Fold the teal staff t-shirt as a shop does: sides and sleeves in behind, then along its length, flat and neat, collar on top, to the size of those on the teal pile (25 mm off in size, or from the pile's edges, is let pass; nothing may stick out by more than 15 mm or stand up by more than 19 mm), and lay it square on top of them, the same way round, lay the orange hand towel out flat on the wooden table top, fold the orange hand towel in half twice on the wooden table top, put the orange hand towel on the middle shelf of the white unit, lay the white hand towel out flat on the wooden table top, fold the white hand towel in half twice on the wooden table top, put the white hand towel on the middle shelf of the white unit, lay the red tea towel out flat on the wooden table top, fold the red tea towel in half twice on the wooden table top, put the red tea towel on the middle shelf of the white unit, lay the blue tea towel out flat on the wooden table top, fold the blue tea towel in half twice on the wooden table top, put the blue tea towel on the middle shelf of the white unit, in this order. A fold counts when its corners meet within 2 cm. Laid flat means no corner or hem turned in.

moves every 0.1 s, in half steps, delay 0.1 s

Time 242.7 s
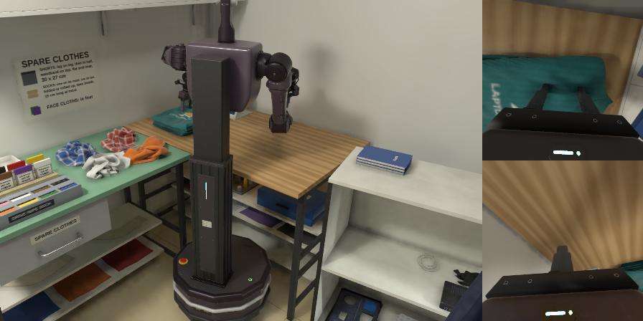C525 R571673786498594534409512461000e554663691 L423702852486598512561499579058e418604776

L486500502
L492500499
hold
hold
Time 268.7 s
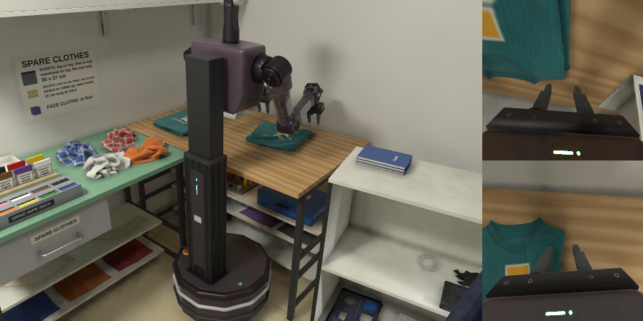C525 R612694777518594530585500447041e562658680 L544694819518594529412502548043e470658755

R513548526508514503500 L516548521498494494500
R507544520508514503500 L512544516498494494500
R504536510505510503500 L507538507
R501532501504506502500 L501532501500498497500
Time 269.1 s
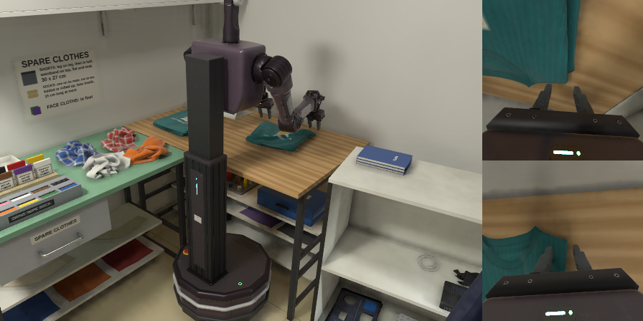C525 R614705782519593532579505439041e563657682 L547705823520594528410506544043e465656761

R500530497 L500528497
R500528497 L500528497
R500524497 L499524499
R499520499 L499520499
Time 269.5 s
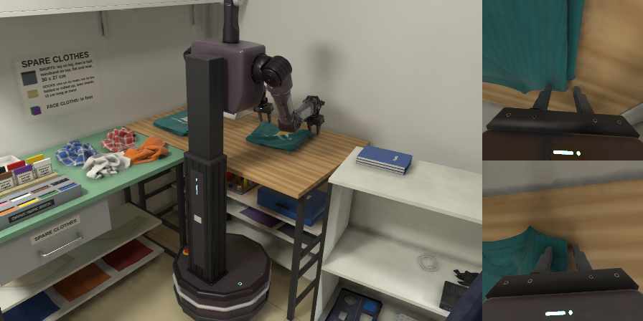C525 R614711782519593533579506439041e564657682 L547711823520594528410506544043e463655762

R499516499 L500516497
R499510499500500500496 L500510497500500500493
R499504499501500501500 L500506497
R496502501501500501490 L502504496500500500487
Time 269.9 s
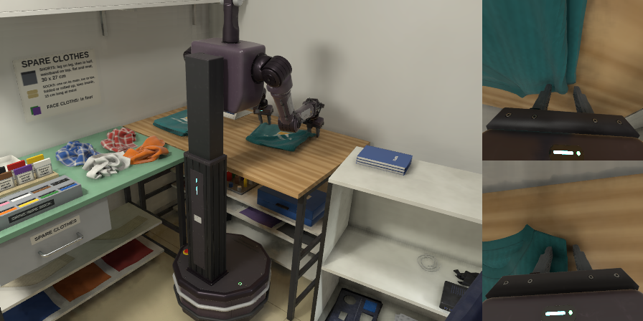C525 R614713782518592533579507439039e564657682 L548713823521594528410507544035e463655762

R494502502501500501500 L506504495499500499500
R496502501501500501492 L503506495499500499492
R494502502501498501500 L503504495499502499500
R496502501501498501494 L502506496499502499496
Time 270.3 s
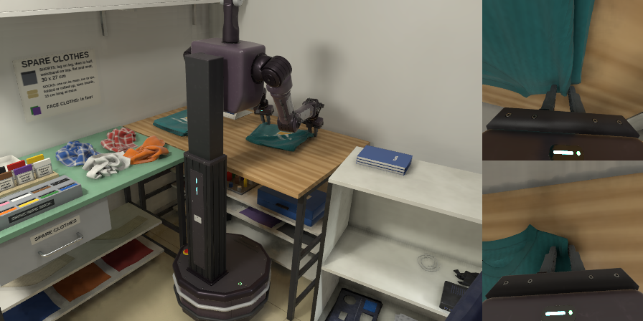C525 R613713783517592535579508439024e563657683 L549713823523593528411509544023e463655762

R494502502503498503500 L505506493497502497500
R494502502503498503494 L503506495497502497492
R493502504502498506500 L506506495497502497500
R494502502504498507493 L505506493497502497488
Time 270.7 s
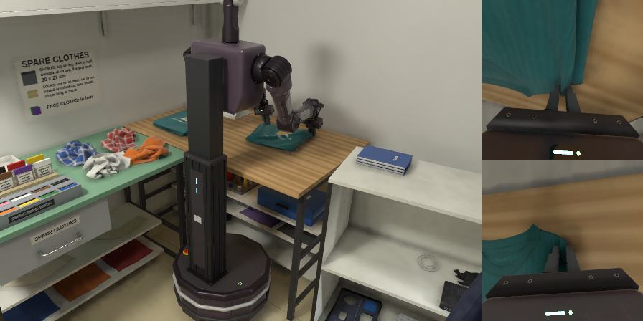C525 R612713784513592537579512441007e562657683 L550713822527593526412513545006e463656762

R493502501505496506493 L505506493496502493500
R494504500505496506500 L503506495495504491500
R494504500505496506500 L502506493
L502506493499502499500
